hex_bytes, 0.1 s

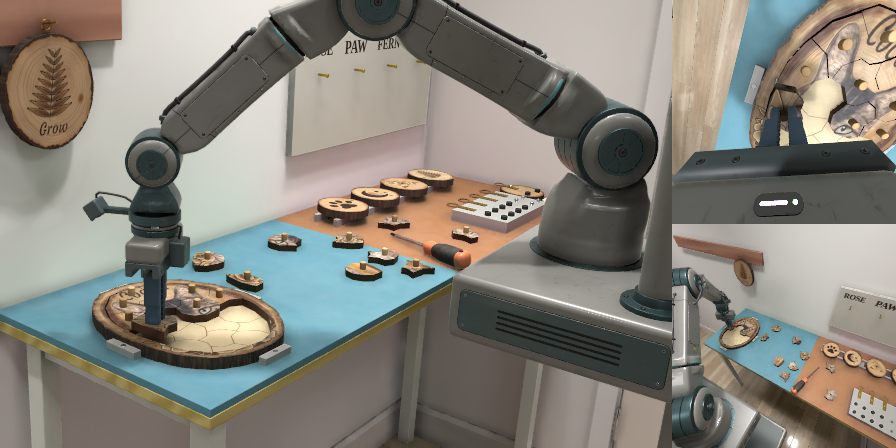R -223 504 1131, 0 100 0, 12 0 99, 9. Base. Camera 1331, 2 30 95, 100 -6 0

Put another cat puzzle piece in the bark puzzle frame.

806803819800800800FFF800800800
